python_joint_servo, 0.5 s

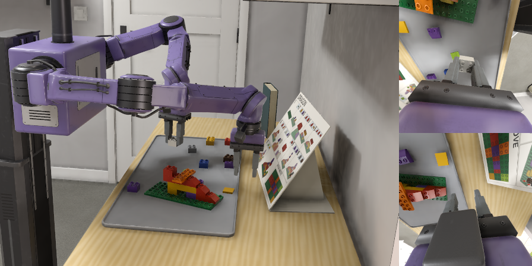R joints 92 13 77 54 -51 -97 -19, 631 -89 113, 0 0 -100, 100 -2 0, 42. L joints 112 33 65 121 76 84 -48, 385 75 135, -1 2 -100, -96 27 1, 31. Torso joints 702. Base. Camera 688 -1427 655, -14 94 -31, 99 15 3
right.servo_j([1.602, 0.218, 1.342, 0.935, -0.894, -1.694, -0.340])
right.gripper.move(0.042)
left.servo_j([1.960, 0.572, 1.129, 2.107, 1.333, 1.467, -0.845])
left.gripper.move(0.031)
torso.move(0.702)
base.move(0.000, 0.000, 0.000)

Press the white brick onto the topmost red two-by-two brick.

right.servo_j([1.603, 0.219, 1.341, 0.938, -0.896, -1.692, -0.337])
left.servo_j([1.857, 0.180, 1.228, 1.778, 1.379, 1.477, -0.768])
left.gripper.move(0.000)
